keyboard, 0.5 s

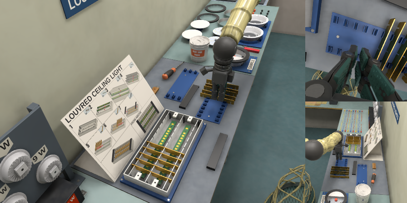R 227 727 841, -1 100 0, 45 1 89, 8. Camera 812, -5 66 75, 100 8 0

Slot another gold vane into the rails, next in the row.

> d36 w42
